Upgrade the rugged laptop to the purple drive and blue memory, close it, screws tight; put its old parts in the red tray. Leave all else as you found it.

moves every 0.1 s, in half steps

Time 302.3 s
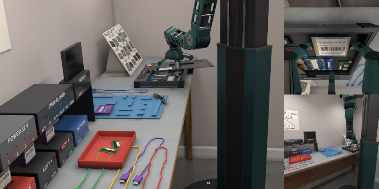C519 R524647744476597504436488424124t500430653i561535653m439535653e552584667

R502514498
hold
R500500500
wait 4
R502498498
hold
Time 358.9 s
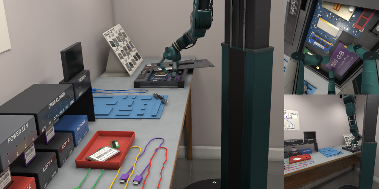C519 R520646745476597504595524479070t500486631i549528652m448530653e557565681

Rt500452521i503502501m500500501
Rt500448517i512507500m491505500
Ri515508500m489506500
Rt500484500i517510499m488507499
Ri518511498m488507498
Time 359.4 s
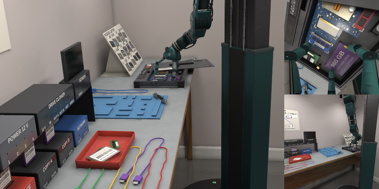C519 R520646745476597504595525479110t500431652i550529653m446531654e557565681

Rt500498500i521512497m487508497
R503512496i523513496m485508497
Ri525514495m484509496
R503512496i527516495m483510496
Ri529517494m481511496
Ri531518492m480512495
Ri532519491m478512495
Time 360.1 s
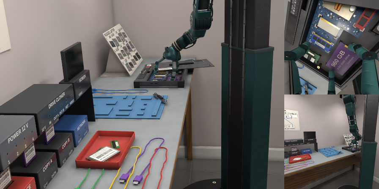C519 R520646745476597504595525479112t500429652i552530654m446531654e557565680

Ri534519489m477513494
Ri535520488m476514493
Ri537521487m474515492
Ri538522486m473516492
Ri539523485m472516491
Ri540523484m471517490
Ri541524483m469518490
Ri542524482m468518489
Ri543525481m467519488
Ri544525480m466520487
Ri544526479m465520486
Rm464521485
Rm463521485
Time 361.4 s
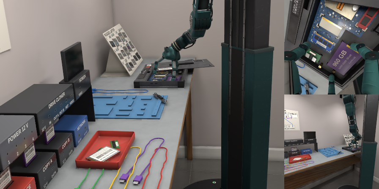C519 R519646744475597503595525479129t500429652i556532652m429541650e556565681

Rm487507494
Rm490506495
Rm491505496
Rm493504497
Rm494503498
Rm495503499
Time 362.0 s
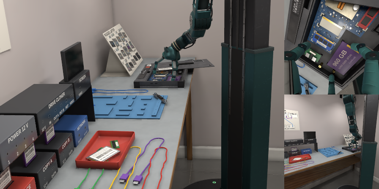C519 R519646744475597503595525480128t500429652i557533652m431540650e556565681

Rm497502499
Rm498501500
R511512506m499501500
R513504506m500500501
R513486508i539522482m500500501
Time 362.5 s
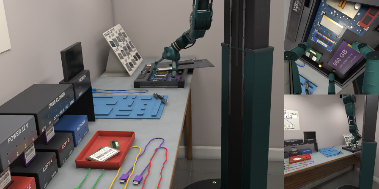C519 R520645744476597503595524480136t500429652i570541649m434538652e556566680

R513462510m499500500
R504460503i493496504m504498500
R501480496i475486512m505497501
R497494495i473484512m505497501
Ri481489507
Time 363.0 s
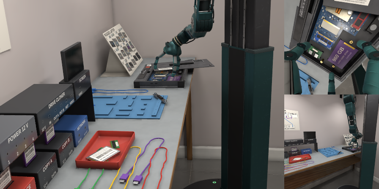C519 R521639744475597503594525478131t500429652i567539651m438536653e557567677

hold
hold
hold
R502502502
hold
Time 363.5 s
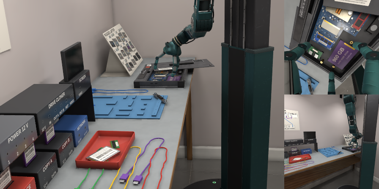C519 R521639745475597503594525478126t500429653i562536652m439535653e557567677

hold
R508500499500500490500t500501500i497498500m502499500
R519500497497500481500t500507500i492495500m507496500
R523500495497500477500t500511500i489493500m510494500
R521500495497500477500t500510500i489493500m510494500
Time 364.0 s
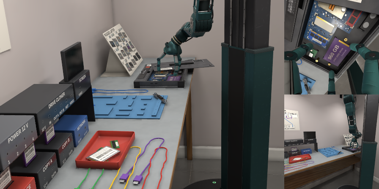C519 R525639744488599502597512478108t500437653i553531652m446531653e556567676

R521498495497498477500t500507500i489493501m510494500
R519498497497498479500t500504500i489494501m510494500
R512500498498500488500t500505500i489494500m510494500
Rt500506500i490494495m510494497
Rt500508500i490494490m510494492
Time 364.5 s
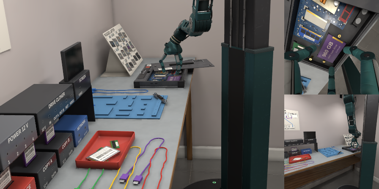C519 R529639744500600500598500479078t500446653i537521650m461522651e555567676

Rt500509500i490494486m510494488
Rt500512495i490494488m511494486
Rt500512491i490494493m510494491
Rt500511487i491495497m509495495
Rt500512488i491495499m508495499
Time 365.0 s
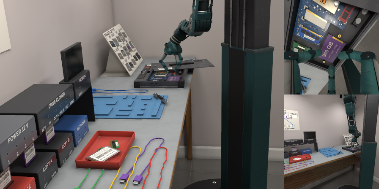C519 R529639744500600500598500479043t500464642i522513637m477514637e555567676

Rt500510493i489494500m511494500
R498500498t500508497i490494500m510494500
Rt500506499i495497500m510494500
Rt500505499i495497499m505497499
Rt500504500m504498500
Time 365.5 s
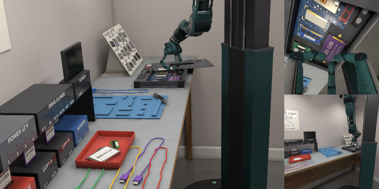C519 R528639743500600500598500479017t500476636i512507636m489506637e555567676

Rt500508500
Rt500512500
Rt500504498i496498498m504497497
Rt500501500i500500501m500500499
Rt500503500m499500500
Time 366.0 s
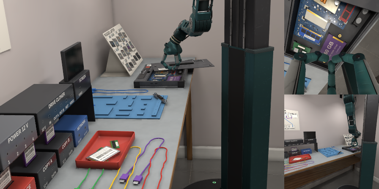C519 R528639743500600500598500479007t500484636i509505636m492505635e555567676

Rt500507498i494497496m506497496
Rt500501500i501500500m499501501
Rt500501501
hold
hold
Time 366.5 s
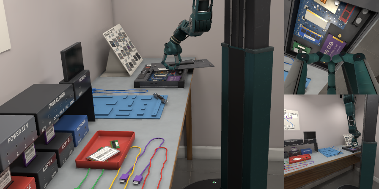C519 R528639743500600500598500479006t500488637i509505636m491505636e555567676

R500518500t500501500
R500538500
R500544500
R500542500
R500530500
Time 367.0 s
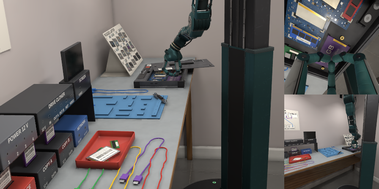C519 R528649743500600499598500479006t500489637i509505636m490506636e555566679

R500518500
R500512500
R500512500
R500510500
R500508500
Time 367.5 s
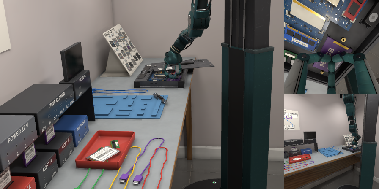C519 R528652743500600500598500479006t500489636i509505636m490506636e554565681

R500510500
R500512500
hold
R500508500t500496501i504502501m497502501
R500492500t500492502i507504502m494504502
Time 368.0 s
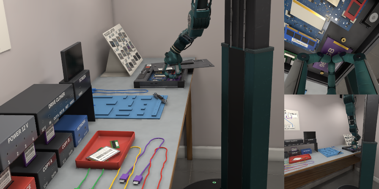C519 R528652743500600500598500479008t500488636i510506635m490506635e554564682

R500472498t500493502i506504502m495503502
R500458498t500492501i507504501m493504501
R503458496t500493500i506504500m494504500
R502472498t500495499
hold
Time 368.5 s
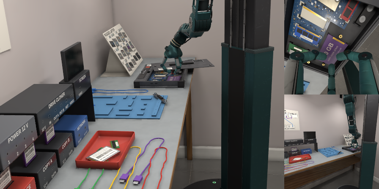C519 R529644743500600500598500479028t500477637i519511637m481511637e555567677

hold
hold
hold
hold
R474470482502490500500t500496500i504502499m496502499
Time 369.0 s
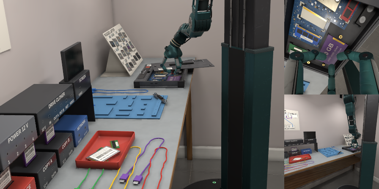C519 R528643743500600500598500479031t500477636i521512637m480512637e555567677

R445446463504478503500
R423450448504468503500i503502500m497502500
R410464440503462505500
R405470435503460505500
R405470435503460505500
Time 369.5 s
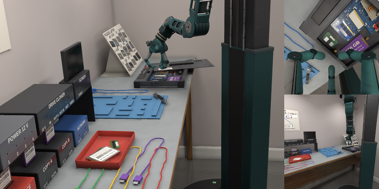C519 R505631728497600504599503512038t500473636i524514637m476514637e551570668

R407470435505460505500
R407470435505460505500
R405470435506460503500
R405470437506460503500
R405470437506460503500
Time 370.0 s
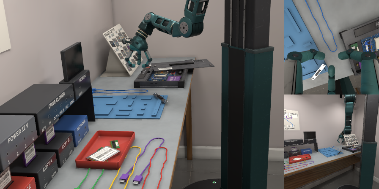C519 R481624712493599507589503546038t500473636i524514637m476514637e543569664

R405470437506460503500
R405470435506460503500
R407470437508460503500
R407470437508462503500
R405470435508462501500
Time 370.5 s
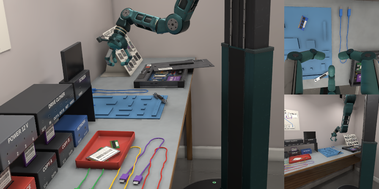C519 R452615692487599511563499578038t500473636i524514637m476514637e528565665

R405470435508460501500
R405468437508460501500
R407468437510462502500
R407470435510462502500
R407470435510460500500
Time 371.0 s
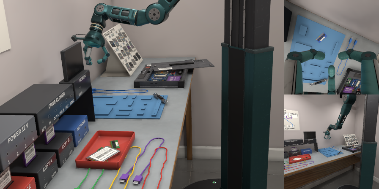C519 R426607675482597515530491595038t500473636i524514637m476514637e507552663

R412470440510464500500
R447480463506478501500
R484494487
hold
hold
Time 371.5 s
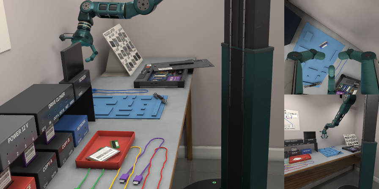C519 R416603668480597516516487598038t500473636i524514637m476514637e494541660

hold
hold
R500504500
R500512500e500510500
R500522500e498524500
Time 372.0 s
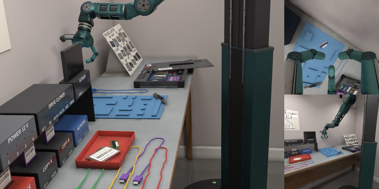C519 R416605668480597516517487598038t500473636i524514637m476514637e495542660

R500532500e498536500
R500542500e498540500
R500550500e498538500
R500546500e498536500
R500536500e500536500
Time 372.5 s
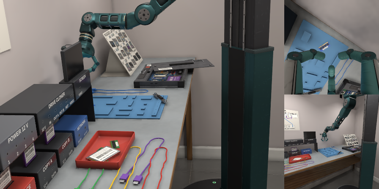C519 R416617668480597516517487598038t500473636i524514637m476514637e495552660

R500534500e500536500
R500536500e498536500
R500536500e498538500
R500538500e500538500
R500538500e500538500
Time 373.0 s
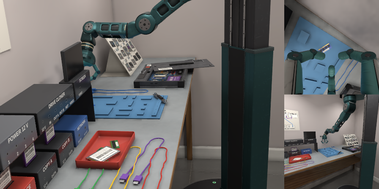C519 R416627668480597516517487598038t500473636i524514637m476514637e495562660

R500536500e500538500
R500536500e500538500
R500540500e500538500
R500538500e500538500
R500536500e500538500
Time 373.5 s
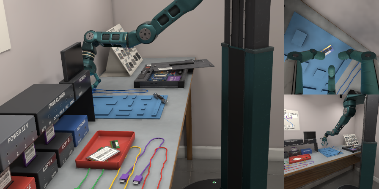C519 R416638668480597516517487598038t500473636i524514637m476514637e494573660

R500536500e500538500
R500538500e500538500
R500538500e500538500
R500532500e500540500
R500522500e500538500
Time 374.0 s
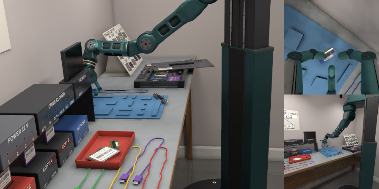C519 R416647668480597516517487598038t500473636i524514637m476514637e494583660

R500512500e500522500
hold
hold
R504518501502502498500
R508536503503502496500
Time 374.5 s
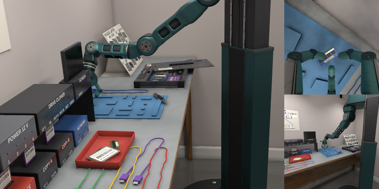C519 R416650668481597517517487598038t500473636i524514637m476514637e494586660

R506538503
R502526502502500500500
R500514500
R500506498
hold
hold
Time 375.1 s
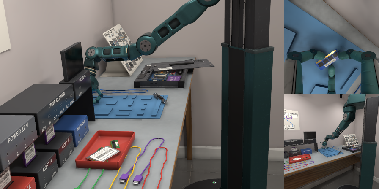C519 R417656669481597518517485597038t500473636i524514637m476514637e494585660

Rt500504500i497499500m502499500
Rt500506500i496497500m504497500
hold
Rt500500499i499499499m502499499
Rt500503498i496498497m506496496
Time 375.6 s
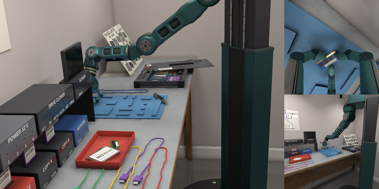C519 R417655669481597518517485597033t500476637i520512636m477513638e494585660

Rt500506496i493496495m510494493
R500500500t500508496i492495495m511494493
R500496500t500509495i493496496m512493493
R500490500i496498498
R500486500i498499500
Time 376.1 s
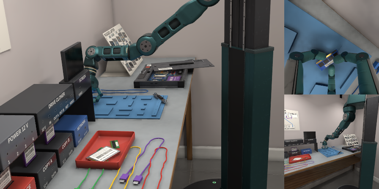C519 R417655669482597518517485597026t500475637i512507631m478513637e494586660

R498484500
R500480500
R500480500
R500488500t500508496i501501501m511494494
Rt500507496i502501501m510494494
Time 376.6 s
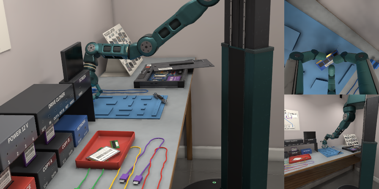C519 R417650669481597518517485597026t500476637i511506631m478513637e495586660

hold
Rt500506496i502501501m509495495
R500498500i502501501
R500492500e500492500
R500480500t500507496i501500500e500478500
R500466500i499499499m510494494e500464500
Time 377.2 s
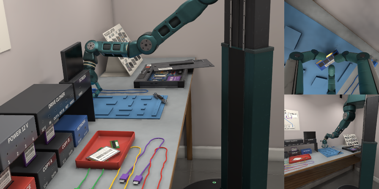C519 R417647669481597518517485597028t500476637i514508633m478513637e495584660

R500454500t500508496i498499499m511494494e500458500
R502444500i498499499e500458500
R502450500t500508495e500458500
R500456500e500458500
R500460500e500458500
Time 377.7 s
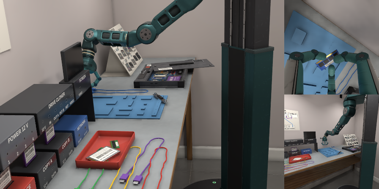C519 R417633669481597518517485597026t500476637i512507632m477513637e495573660

R500460500e500458500
R500460500e500458500
R500458500t500507496i501501500m510494494e500458500
R500458498i501501501e500458500
R500464498t500506497e500456500
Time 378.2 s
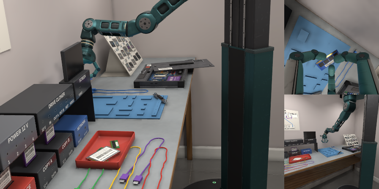C519 R417622669481597518517485597027t500476637i513507632m477513637e495561660

R500478500e498462500
R500490500
R500498500
hold
hold
hold
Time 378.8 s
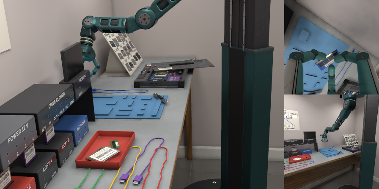C519 R417620669481597518517485597027t500476637i513508633m478513637e495556660

R533508533504464488500
R566518569507428479500
R578522583508416475500
R574520584508414477500
R559512588512414486500
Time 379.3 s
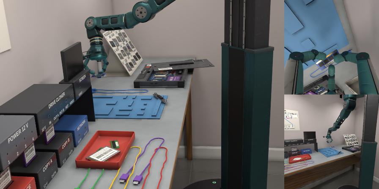C519 R432625685487598515458481589027t500476637i513508633m478513637e492549669

R544506594517414493500
R544506598520416491500
R554506595519416485500
R574512582510420475500
R591518565501424466500
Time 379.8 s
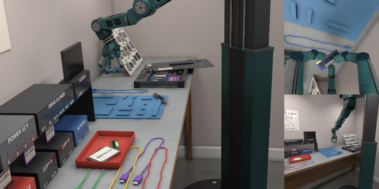C519 R447627710486598516406481530027t500476637i513508633m478513637e494546678

R604522548494428461500
R607524539488428460500
R597520551486422470500
R587514568489416478500
R585510578491414482500
